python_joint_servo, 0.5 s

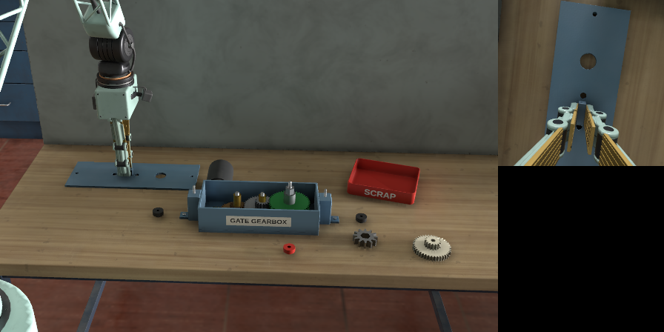R joints 11 42 112 0 26 -101, 732 -134 32, 0 0 -100, -100 0 0, 13. Torso joints 150. Base. Camera -731 -521 884, 87 3 -50, 4 -100 1
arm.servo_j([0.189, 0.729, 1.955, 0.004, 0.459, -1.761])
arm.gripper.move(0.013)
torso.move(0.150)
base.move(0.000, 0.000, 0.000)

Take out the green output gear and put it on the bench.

arm.servo_j([0.189, 0.725, 1.954, 0.003, 0.463, -1.758])
arm.gripper.move(0.034)
